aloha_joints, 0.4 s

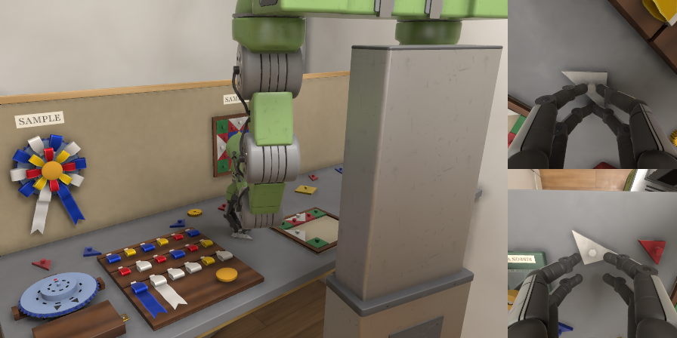R joints 37 -18 53 70 131 133 -12, 385 -423 907, 0 0 -100, -27 96 0, 32, tips 18 -24 146, 18 24 146, -18 24 147, -18 -24 147. L joints -15 -10 30 87 128 137 14, 436 105 883, 0 1 -100, 63 77 1, 10, tips 18 12 146, 18 -15 146, -18 -5 147, -18 7 147. Torso joints 804. Base. Camera -634 553 1452, 86 -40 -31, -41 -91 0
[-0.260, -0.169, 0.522, 1.519, 2.230, 2.386, 0.242, 0.08, 0.018, 0.012, 0.146, 0.018, -0.015, 0.146, -0.018, -0.005, 0.147, -0.018, 0.007, 0.147, 0.639, -0.315, 0.925, 1.227, 2.284, 2.326, -0.204, 0.25, 0.018, -0.024, 0.146, 0.018, 0.024, 0.146, -0.018, 0.024, 0.147, -0.018, -0.024, 0.147, 0.804, 0.000, 0.000, 0.000]

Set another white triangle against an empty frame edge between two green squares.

[-0.302, -0.191, 0.621, 1.514, 2.122, 2.531, 0.179, 0.00, 0.018, 0.001, 0.142, 0.018, 0.001, 0.139, -0.018, 0.012, 0.138, -0.018, -0.011, 0.138, 0.640, -0.314, 0.925, 1.227, 2.284, 2.325, -0.204, 0.25, 0.018, -0.024, 0.146, 0.018, 0.024, 0.146, -0.018, 0.024, 0.146, -0.018, -0.024, 0.146, 0.804, 0.000, 0.000, 0.000]
